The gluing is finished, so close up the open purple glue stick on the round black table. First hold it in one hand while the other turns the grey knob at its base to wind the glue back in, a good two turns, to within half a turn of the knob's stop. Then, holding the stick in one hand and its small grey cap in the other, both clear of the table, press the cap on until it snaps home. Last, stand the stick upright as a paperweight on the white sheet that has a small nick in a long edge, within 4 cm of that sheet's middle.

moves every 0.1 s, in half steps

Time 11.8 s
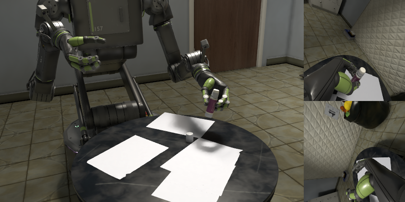C521 R463541458597496476484562423053t515513624i524579626m506581625r490540566l479539560e390588523 L543585460461537416410466526015t515469624i525440625m508438625r490459556l478458551e529590577

R518540533521486488500t500502500i500498500m500496500 L440448516499506548500e485502487
R518540533523486489500t500504499i500496499m500496499 L440450516499506548500e490502486
R518540533523486489500t501516497i499489498m500489497r500501498l500500498 L438450515501506547500e506496487
R517540531520486490500t500506500i500497500m500497500r500501500l501500500 L438450515501506547500e512494489
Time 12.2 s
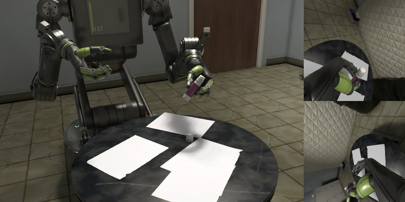C521 R467549466598490486498575433039t515520623i523574625m506575624r490540565l479539559e390591532 L529573464448521417429436529016t515469624i525440625m508438625r490457556l478458551e527590574

R520536528520486490500t500496501i500503501m500503501r500500501l500500501 L440450516500506546500e511496491
R529526520520488492500 L438450515500506546500e506498489
R538512513517490493500e504498487 L439452514500506546500e506496489
R540504507514492496500e497492470 L439452514501506547500e501498490
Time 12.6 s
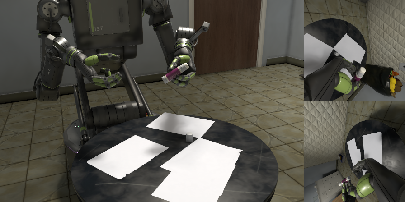C521 R474555471598484493509583445045t515517624i523576626m506577625r490540566l479539560e390592535 L515561468441500420457415531016t515469624i525440625m508438625r490457556l478458551e529590572

R537498502513494498500e511492468 L441452514500506544500e501498492
R536494499511494497500e522494471 L445456513500506540500e490502492
R532494498509496497500e514494471 L456466511499504534500e489502494
R528494499507496498500e505492472 L475480506500502519500t506466484e498500499
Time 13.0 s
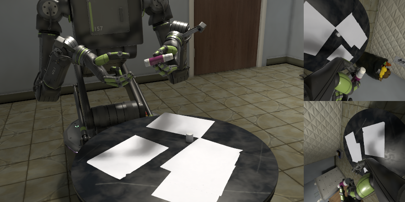C521 R481554471598483496513587452045t515517624i523577626m506577625r490540566l478539560e393590528 L504552471440484422483407532016t515469624i525440625m508438625r490457556l478458551e527590570

R521494499506498500500e502492475
R513498498
L501500498500502500500
hold
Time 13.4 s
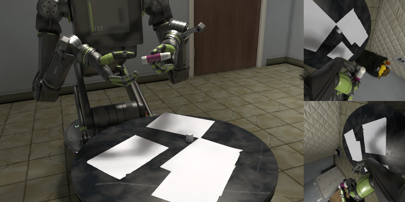C521 R485554471598483496514589456045t515517624i523577626m506577625r490540566l478539560e393589525 L502551471440481422489406532015t516469624i525439626m508438625r490457556l478458551e528590570

hold
hold
hold
Re482494490
R500498500e459482472
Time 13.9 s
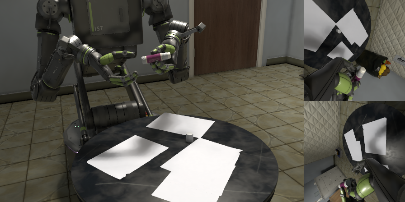C521 R485554471598483496514589456045t515517624i523577626m506577625r490540566l478539560e392589524 L502551471440481422489406532015t516469624i525439626m508438625r490457556l478458551e528590570

Re444474460
R498498499e440468457
Re442464458
R500498500500498500500e448460460
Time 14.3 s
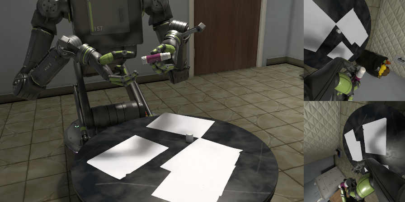C521 R485554471598483496513589456045t515517624i523577626m506577625r490540566l478539560e380582515 L502551471440481422489406532015t516469624i525439626m508438625r490457556l478458551e528590570

Re452458459
R500498500507498498500e461456460
R504496499543494497500
R511492499582488500500e516470451 Lt507466484
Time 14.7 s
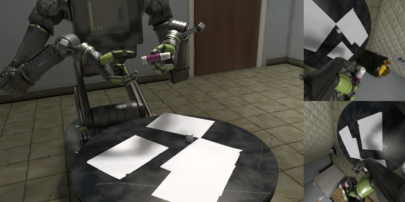C521 R485554471598483495516596477045t515517624i523577626m506577625r490540566l478539560e373573507 L502551471440481422488406532015t516469624i525439626m508438625r490457556l478458551e528590570

R516490501601482500500
R516488501602482498500
R514490502585484497500e534490473
R511492504566488497500e509474472
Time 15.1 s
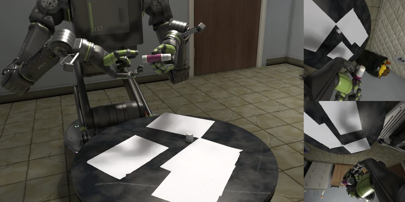C521 R488552471599485496516590540045t515517624i523577626m506577625r490540566l478539560e380569498 L502551471440481422489406532015t519469624i525439626m508439625r490457556l478458551e528590570

R509496503558490498500e480446460 Lt503466485i495520492
R509498499559490499500e476438456
R507500498570488500500e491448463
R507498498568488499500e504464474
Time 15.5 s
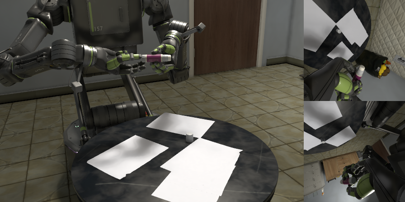C521 R490552471599486497510555583045t515517624i523577626m506577625r490540566l478539560e377558490 L502551471440481422489406532015t520470624i523438626m508440624r490457556l478458551e528590570

R504496499551492498500e505480485 Lt501466484m498514493
R504496501530496497500
R501498503513498498500e501496496
hold
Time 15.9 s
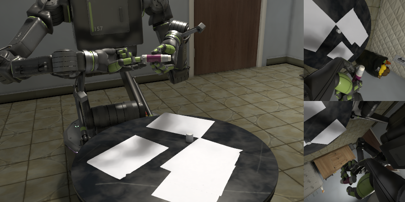C521 R491551471599486497508537593045t515517624i523577626m506577625r490540566l478539560e378555487 L502551471440481422489406532015t519469624i523438626m507440624r490457556l478458551e528590570

Lt500466485
hold
hold
hold
R501498503
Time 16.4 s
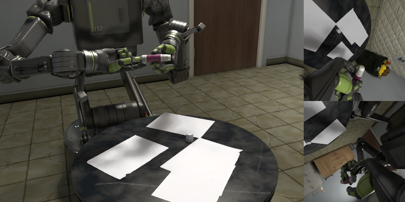C521 R491551471599485497508537593045t515517624i523577626m506577625r490540566l478539560e378555487 L502551471440481422489406532015t518470624i523438626m507440624r490457556l478458551e528590570

Lt499466485i498520492
hold
hold
R499492504500500513500t500502500i500498500e480444477
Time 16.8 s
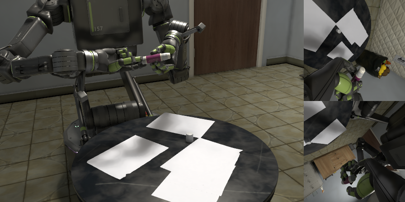C521 R491551472599487497507537593045t515517624i523577626m506577625r490540566l478539560e378555487 L502551471440481422489406532015t514469624i524439626m507438625r490457556l478458551e528590570

R494490504501502521500t500510499i500495499m500496499r500500499l500500499e469398460
R492492499501504515500t500505500i500495500m500495500r499500500l501500500e477426475 L501498503
R496498499500502506500t500511500i500488500m500488500r499500500e492476493 Lt505467485i497518493m498517492
R500500500t500510500i500489500m500489500r500500501e501496498
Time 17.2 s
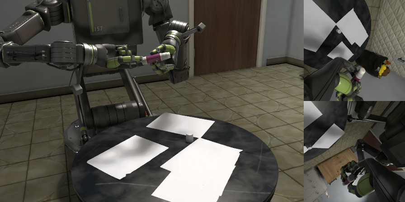C521 R490551472600497496505537593027t515526624i524568626m506569625r489540566l479539560e373541482 L502551471440481422489406532015t514469624i525440626m507438625r490457556l478458551e528590570

Rt500510500i500487500m500488500r501500500
Rt500503499i500497499m500499499
Rt500502498i499498498m500501499r500500498l500500499
Rt500507498i499493498m500497499l500500498
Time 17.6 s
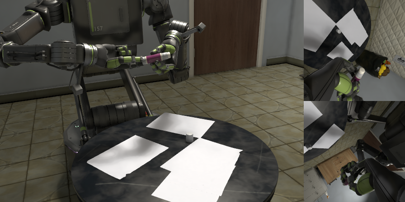C521 R490551472600497496505537593017t515533623i523564625m506564624r490540565l479539559e373541482 L502551471440481422489406532015t514469624i525440626m507438625r490457556l478458551e528590570

R500496500492500499500r500500497
R500496500453502501500t500505500l500500498
R502496501417504504500 L499498502500500500500
R502494501419504503500t500502500
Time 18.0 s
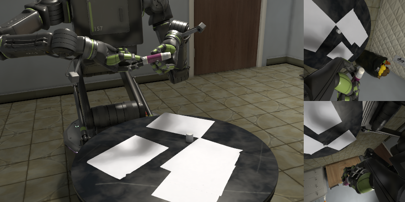C521 R490551472600496495506571570006t516538623i523558625m506560624r490540563l479539557e371536482 L503551471441481422488406532015t514469624i525440626m507438625r490457556l478458551e528590570

R502494501438502503500t500503499i500497499m500498499r500501499 L497500501t506467485
R502496501448502504500t500503499i499496499l500501499
R504496501449502502500t500504498i499495498m500497499e492438491 L497500501
R504496501456500500500t500505498r499500499e497410489
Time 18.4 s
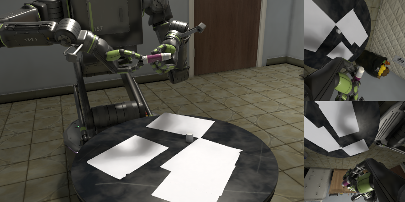C521 R490551472600496496505591540005t516539623i523558625m506560624r490541562l478540556e368526481 L503551471441481422488406532015t516469624i525439626m507439625r490457556l478458551e528590570

R504494501464500501500t501506498i499494498m500496499e508392490 Le499498504
R506496502470502501500t501508497m500496498r500500499l501500499e521378492
R505496504472502501500t501509497i499493498e540364499
R505494504472500501500m500495498r500501499
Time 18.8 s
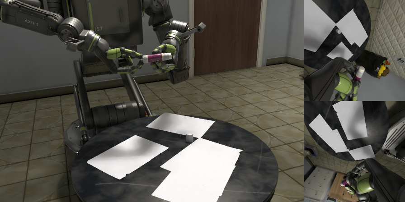C521 R490551472600496496505599516005t516539623i524558625m506559624r490541561l479540555e372501479 L503551471441481422488406532015t517470624i525439626m507440625r490457556l478458551e528590570

R506494502470500501500t501511496r500501499l500500499
R504494499470502501500t501512495i498492497m500495497e594370527
R503492497468502502500t501513495i498491497m500494497r500500499e563428521
R502496494461504502500t501514494r500500499l500500499e539468511 Lt501466484i495519492m498514493
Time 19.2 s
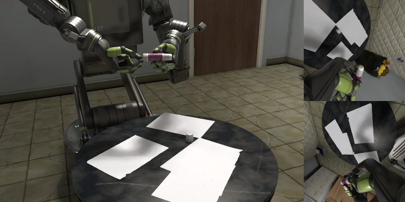C521 R490551472600496496504599490000t516547619i523556624m506555622r490542560l479540554e388476483 L503550471441480422489406532015t520470624i525439626m507441624r490457556l478458551e528590570

R502498494460504501500i499492497r500500498e527488502 Lt499466485m498512494
R503498497460504501500t501507497m500497499l500501499e521496499
R503498499460502501500t501507497i499492497l500501499e523502495
R504500501457502503500t501508496m499497498r500501499e525506494 Lt497466485i497521491m501511495
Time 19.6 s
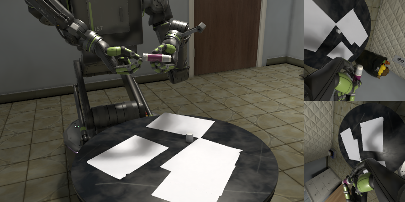C521 R490551472600496496502592460000t516548619i524555624m506554622r490542558l478541553e392474484 L503550471441480422489406532015t520469624i523438626m505442624r490457556l478458551e528590570

R504500501434504503500t501509495i498491496m499496498r499501498l500500499e537524483
R504500501406506505500t501506497i498493497m500498499l500501498e551546473
R502498501393506505500t500497501i499497499m500502501r500501498e554570465
R501500503391506506500t499489504i500501500m501506503r500501498l500501498e544592462 Lt496467485
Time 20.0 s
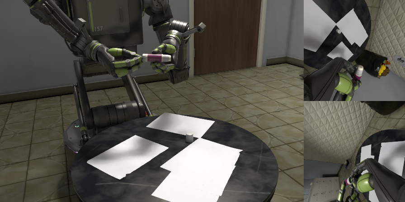C521 R490550472600497497498544410000t516546619i523556624m506554622r490543556l478542551e401483478 L503551471440481422489406532015t519469624i522438626m507441624r490457556l478458551e528590570

R501500503391506504500t499489505i501504501m500504503r500498505l501498505e528606465
R501502503389506504500t499493504i500502501m500504503r500497509l501497508e513614473
R501502503391506504500t500505499i499497499m500499500r500498507l501498506e504602482
R501502503391506504500t502516494i498490497m500493497r500500501l501500500e497592491
